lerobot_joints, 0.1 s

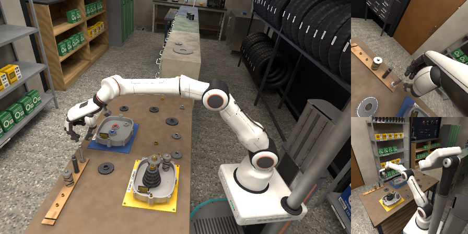R joints 17 40 60 5 47 -40, 854 -180 156, 8 -2 -100, 100 2 8, 23, tips 21 44 176, 34 89 178, 9 88 178, -14 57 94, -31 55 84. Torso joints 461. Base. Camera 612 631 839, -18 -80 -57, -98 15 10
{"j1.pos": 17.2, "j2.pos": 40.5, "j3.pos": 60.1, "j4.pos": 4.9, "j5.pos": 47.2, "j6.pos": -40.0, "grip.pos": 17, "thumb_x.pos": 20.9, "thumb_y.pos": 44.5, "thumb_z.pos": 176.5, "index_x.pos": 34.2, "index_y.pos": 88.5, "index_z.pos": 177.8, "middle_x.pos": 9.4, "middle_y.pos": 88.1, "middle_z.pos": 178.0, "ring_x.pos": -13.9, "ring_y.pos": 57.0, "ring_z.pos": 93.9, "little_x.pos": -30.6, "little_y.pos": 55.3, "little_z.pos": 84.2, "t1.pos": 461.0, "forward.pos": 0.0, "left.pos": 0.0, "turn_left.pos": 0.0}

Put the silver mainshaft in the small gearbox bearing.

{"j1.pos": 14.8, "j2.pos": 42.0, "j3.pos": 57.2, "j4.pos": -4.7, "j5.pos": 48.7, "j6.pos": -25.0, "grip.pos": 17, "thumb_x.pos": 20.9, "thumb_y.pos": 44.5, "thumb_z.pos": 176.5, "index_x.pos": 34.2, "index_y.pos": 88.6, "index_z.pos": 177.8, "middle_x.pos": 9.4, "middle_y.pos": 88.2, "middle_z.pos": 178.0, "ring_x.pos": -13.9, "ring_y.pos": 57.0, "ring_z.pos": 94.0, "little_x.pos": -30.4, "little_y.pos": 55.3, "little_z.pos": 83.9, "t1.pos": 461.0, "forward.pos": -0.1, "left.pos": 0.1, "turn_left.pos": 0.0}
